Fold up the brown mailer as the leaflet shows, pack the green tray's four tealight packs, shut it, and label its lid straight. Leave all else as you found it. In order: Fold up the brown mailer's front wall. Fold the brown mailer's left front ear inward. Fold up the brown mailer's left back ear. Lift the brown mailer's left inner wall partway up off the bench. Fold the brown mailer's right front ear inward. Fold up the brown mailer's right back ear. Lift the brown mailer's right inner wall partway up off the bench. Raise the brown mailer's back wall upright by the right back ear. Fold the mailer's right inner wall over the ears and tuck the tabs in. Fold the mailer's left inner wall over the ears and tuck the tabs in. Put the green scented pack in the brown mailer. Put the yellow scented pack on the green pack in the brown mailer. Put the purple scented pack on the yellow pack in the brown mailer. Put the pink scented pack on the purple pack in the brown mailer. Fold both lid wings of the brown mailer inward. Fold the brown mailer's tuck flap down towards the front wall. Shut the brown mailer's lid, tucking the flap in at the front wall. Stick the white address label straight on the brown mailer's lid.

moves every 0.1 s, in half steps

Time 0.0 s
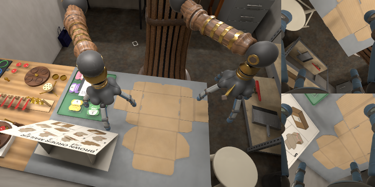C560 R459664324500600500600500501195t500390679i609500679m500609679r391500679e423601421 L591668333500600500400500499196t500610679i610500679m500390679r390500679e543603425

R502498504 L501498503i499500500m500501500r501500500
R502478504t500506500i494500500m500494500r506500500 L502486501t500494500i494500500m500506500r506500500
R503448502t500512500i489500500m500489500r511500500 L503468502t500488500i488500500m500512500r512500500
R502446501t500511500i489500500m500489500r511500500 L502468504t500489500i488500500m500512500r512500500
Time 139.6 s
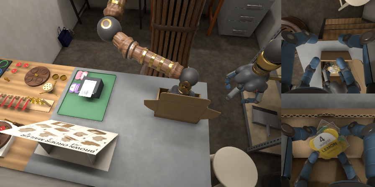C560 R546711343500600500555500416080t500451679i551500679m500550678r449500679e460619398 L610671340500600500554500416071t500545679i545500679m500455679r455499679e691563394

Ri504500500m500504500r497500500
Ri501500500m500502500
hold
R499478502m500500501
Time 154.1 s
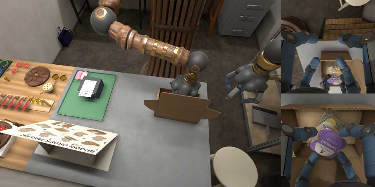C560 R547691344495600496555499416075t500453678i546500678m499548678r453499678e458605393 L610671340500600500554500416071t500545679i545500679m500455679r455499679e691563394

R495498502
hold
hold
hold
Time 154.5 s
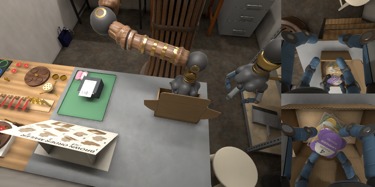C560 R546691343495600496555499416075t500453678i546500678m499548678r453499678e458605393 L610671340500600500554500416071t500545679i545500679m500455679r455499679e691563394

R498536499
R498572499
R499570502e518534505
R499544502i492499498
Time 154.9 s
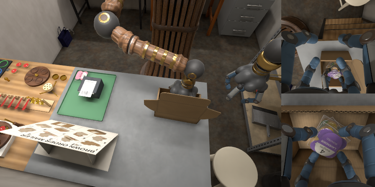C560 R546702343495600496555499416075t500453678i546500678m499548678r453499678e460610395 L610671339500600500554500416071t500545679i545500679m500455679r455499679e691563394

R496520502
R498504503
hold
hold
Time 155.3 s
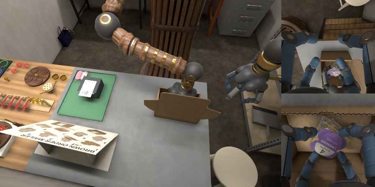C560 R546705343495600496555499416075t500453678i546500678m500548678r453499678e460612395 L610671340500600500554500416071t500545679i545500679m500455679r455499679e691563394

Rt500506498i494500498m499491498r509501498
Rt500502499i498500499m499497499r503500499
Rt500499500i501500500m500501500r499500500
Rt500499500i501500500m500501500r499500500
Rt500498500i502500500m500502500r498500500
Rt500497500i503500500m500502500r498500500
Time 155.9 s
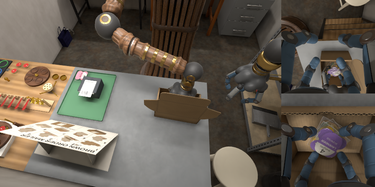C560 R546705343495600496555499416078t500452679i548500678m500549679r451499678e460612395 L610671340500600500554500416071t500545679i545500679m500455679r455499679e691563394

Rt500496500i504500500m500504500r496500500
Rt500496500i504500500m500503500r497500500
Rr498501500
Ri502500500r499501500
R499492502
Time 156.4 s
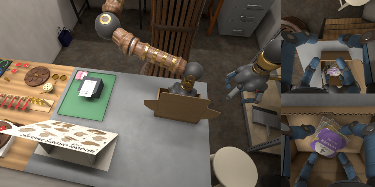C560 R546705343495600496555499416087t500447679i553500678m500553679r447500678e460612395 L610671340500600500554500416071t500545679i545500679m500455679r455499679e691563394

R498456503502500497500r499500500
R493420505507500492500e477468496
R463424513507500492500e453466506
R431450525505500496500
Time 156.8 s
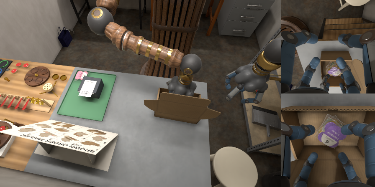C560 R541692345499600499555499416087t500447679i553500678m500553679r447500678e453606395 L610671340500600500554500416071t500545679i545500679m500455679r455499679e691563394

R408474533504502498500
R396492538503504499500e413500547
R394500541502506501500e416498551
R397500540501510503500e421498554
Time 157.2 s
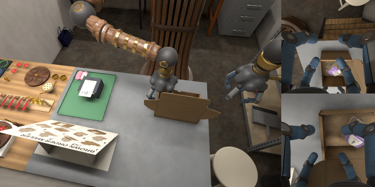C560 R522690352500600499552499415087t500447679i553500678m500553679r447500678e433605406 L610671340500600500554500416071t500545679i545500679m500455679r455499679e691563394

R397502543502514504500e426500557
R397502543503516502500e429498561
R397502543503516502500e431498565
R395502544502516504500e435496567
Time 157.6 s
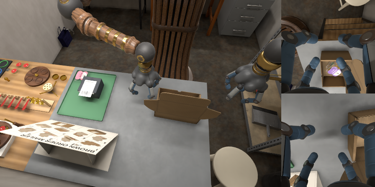C560 R497690362498600501541501409087t500447679i553500678m500553679r447500678e416605421 L610671340500600500554500416071t500545679i545500679m500455679r455499679e691563394

R395502544502518504500e437492570
R397502543503518502500e443492573
R400502542503516502500e447492573
R399502544502516504500e450492575
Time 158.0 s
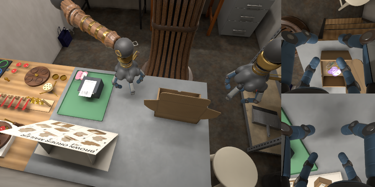C560 R474691371497600502529503404087t500447679i553500678m500553679r447500678e402603438 L610671340500600500554500416071t500545679i545500679m500455679r455499679e691563394

R399502544502516504500e455490576
R397500543502516504500e459486576
R397502543502516504500e464488576
R397502543501516503500e468486576
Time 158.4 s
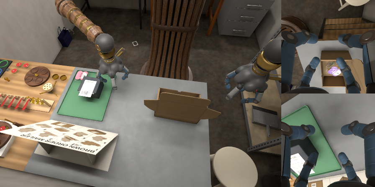C560 R451692381496600504517504401087t500447679i553500678m500553679r447500678e392601457 L610671340500600500554500416071t500545679i545500679m500455679r455499679e691563394

R399502544502516501500
R400500542503516502500
R400502542502516504500
R399502544501516503500e485484567
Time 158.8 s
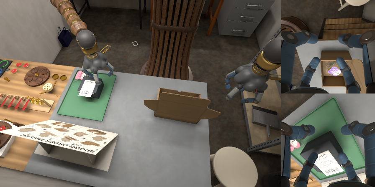C560 R431692389495600506506506400087t500447679i553500678m500553679r447500678e387598475 L610671340500600500554500416071t500545679i545500679m500455679r455499679e691563394

R399502544501516503500e487480564
R399500544502518504500e491484557
R400500542502518504500e494488552
R398500541501516503500e496492551
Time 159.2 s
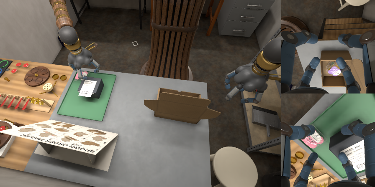C560 R406693399495600508491507401087t500447679i553500678m500553679r447500678e384594490 L610671340500600500554500416071t500545679i545500679m500455679r455499679e691563394

R400502542501516503500e497490549
R407500542501514503500
R444498526501510503500
R483498509
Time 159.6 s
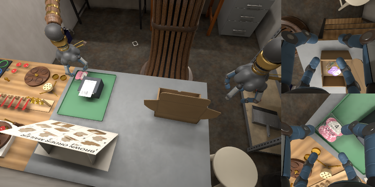C560 R389693406495600508482507402087t500447679i553500678m500553679r447500678e384593500 L609670340500600500554500416071t500545679i545500679m500455679r455499679e691563394

hold
hold
hold
hold
R503498502
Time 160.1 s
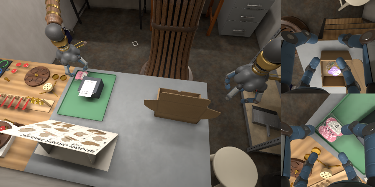C560 R390693406494599509482507402087t500447679i553500678m500553679r447500678e384593500 L610671340500600500554500416071t500545679i545500679m500455679r455499679e691563394

R503496502
R503496502
hold
hold
R506532501500498500500
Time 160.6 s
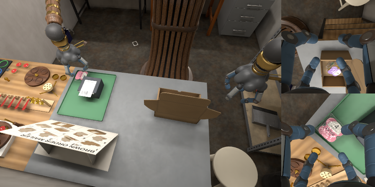C560 R390693406494599509482507402087t500447679i553500678m500553679r447500678e384593500 L610671340500600500554500416071t500545679i545500679m500455679r455499679e691563394

R507564499
R505574498e508542482
R504568500e508536482
R503556502e508532486
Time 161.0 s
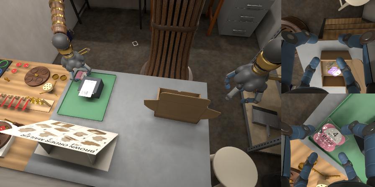C560 R391706406494599509483508402087t500447679i553500678m500553679r447500678e386601497 L610671340500600500554500416071t500545679i545500679m500455679r455499679e691563394

R503540502e507524488
R502520501
Ri501500501
Rr499501501
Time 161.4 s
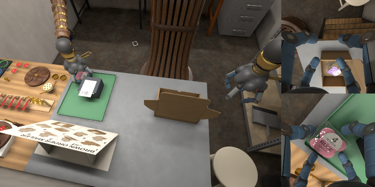C560 R391713406493599509483507402087t500447679i553500678m500553679r447499678e387604496 L610671340500600500554500416071t500545679i545500679m500455679r455499679e691563394

hold
Rt500502500i498500500m500498500r500501501
Rt500508500i492500500m500492500r506501501
Rt500511500i488500500m500489500r510501501
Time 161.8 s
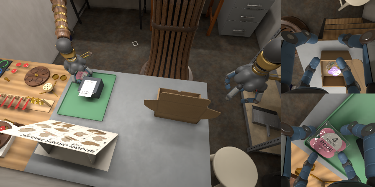C560 R391713406493599509483507402079t500451679i550500679m500549679r447499678e387604496 L610671340500600500554500416071t500545679i545500679m500455679r455499679e691563394

Rt500511500i488500500m500489500r510501501
Rt500501500i495500500m500501500r511501500
Rt500502499i497500499m501496498r500500499
Rt500506498i493500497m502490497r504500498
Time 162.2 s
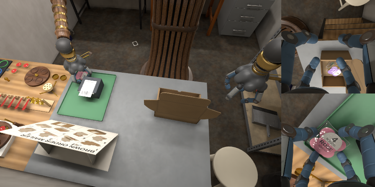C560 R391714405493599509483507402074t500454679i545500679m499548679r452500679e387604496 L610671340500600500554500416071t500545679i545500679m500455679r455499679e691563394

Rt500510497i487500495m501484495r509500496
R501496503i487500495r511500496
R501464503t500510497
R501426503
R502406504t500505498e488450509
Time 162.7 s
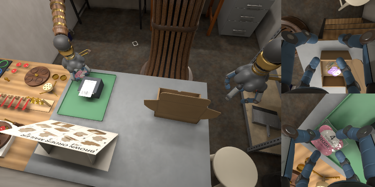C560 R391706405494599508483507402054t500463676i535500675m500537676r461499675e386600498 L609671339500600500554500416071t500545679i545500679m500455679r455499679e691563394

R509408500t500502500i496500500m500495500r502501501e488448500
R535428487501494498500t500503500i497500500m500497500r503501500
R543460485t500496503i508500504m500507504r496500504
R524486490i507500503m500506503r494500503
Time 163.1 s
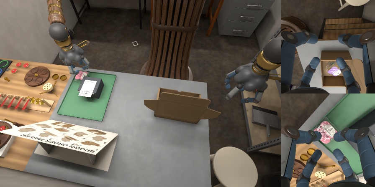C560 R396691404494599508486507401048t500465677i532500675m500533676r463500676e384592497 L610670340500600500554500416071t500545679i545500679m500455679r455499679e691563394

Ri508500503m500507503r497500503
R501498503498498499500
Ri502500501
R501498503500500500500
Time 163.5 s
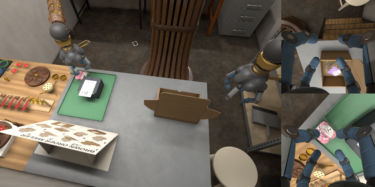C560 R397691403494600508487507401059t500460679i539500678m500539678r459500679e384592497 L609671340500600500554500416071t500545679i545500679m500455679r455499679e691563394

Rr501500500
hold
R500504509501500498500t500495500i505500500m500506500r495500500
R494518527504502498500t500489500i511500500m500511500r489500500
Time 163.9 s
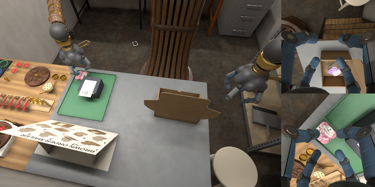C560 R397691404495599509486508401061t500459679i540500679m500540678r460500679e384592497 L610671340500600500554500416071t500545679i545500679m500455679r455499679e691563394

R490528538506504494500t500487500i513500500m500514500r487500500
R491530541507504492500
R490530542507504495500
R490532542507504495500
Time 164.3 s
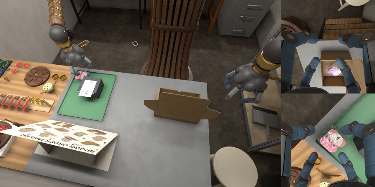C560 R394698413499599514484513402087t500447679i553500679m500553679r447500679e385596502 L610670340500600500554500416071t500545679i545500679m500455679r455499679e691563394

R492532535506502494500
R495532525505502496500e503512499
R498532515
R501532507
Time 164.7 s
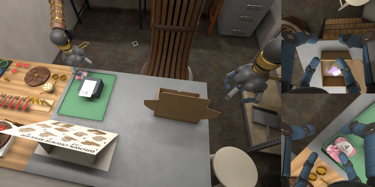C560 R393706418503598517483517403088t500447679i553500679m500554679r447500679e386599504 L610670340500600500554500416071t500545679i545500679m500455679r455499679e691563394

R501524503
R502510501
R505504496
R507504479m500502502
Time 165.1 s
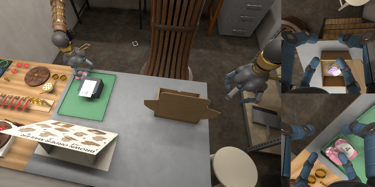C560 R393709418503599516483517403085t500447679i553500679m499551677r447500679e386601503 L610671340500600500554500416071t500545679i545500679m500455679r455499679e691563394

R510504471m501504502
Rm501506503
R501494489498500499500m501509503
R497480480493500501500m501510504
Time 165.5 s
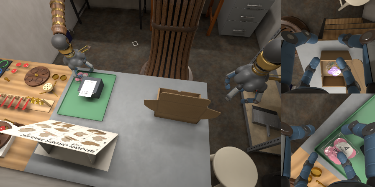C560 R394709413503599516483516403084t500447679i553500679m500550678r447500679e386602500 L610671339500600500554500416071t500545679i545500679m500455679r455499679e691563393

R496476463485500503500m501509503
R493484443476500505500m500501500e501504498
R492494445476500505500m500497499e502508497
R496496470m500496498
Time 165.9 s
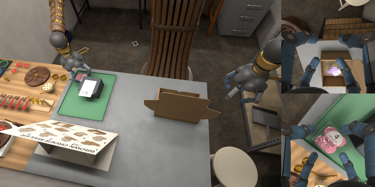C560 R392706402500600502483502402090t500447679i553500679m500556680r447500679e386602500 L610671340500600500554500416071t500545679i545500679m500455679r455499679e691563394

hold
hold
hold
R500520500499500502500
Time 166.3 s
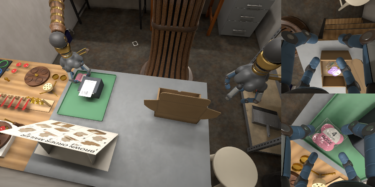C560 R392706401500600500482500402087t500447679i553500679m500554679r447500679e386603500 L610671340500600500554500416071t500545679i545500679m500455679r455499679e691563394

R499542497500500504500
R499542497
R500528500
R501514503
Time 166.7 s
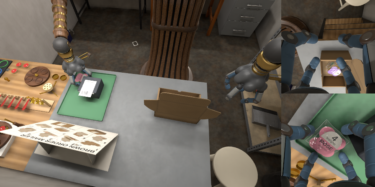C560 R391714400498600501482500402087t500447679i553500679m500553679r449500678e388607498 L610671340500600500554500416071t500545679i545500679m500455679r455499679e691563394

Rr497500501
Rr495500502
Rr494500502
Rt500503500i497500500m500497500r499500502
Rt500509500i492500500m500492500r505500501
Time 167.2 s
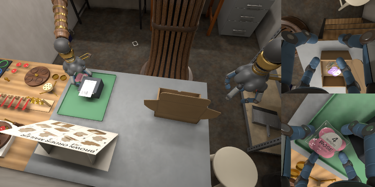C560 R391714400497600500482500402085t500448679i552500679m500552679r451500678e388608498 L610671340500600500554500416071t500545679i545500679m500455679r455499679e691563394

Rt500512500i488500500m500488500r510500501
Rt500511500i489500500m500489500r504500500
Rt500502499i498500499m500497499
Rt500505497i493500497m500492496r508500497
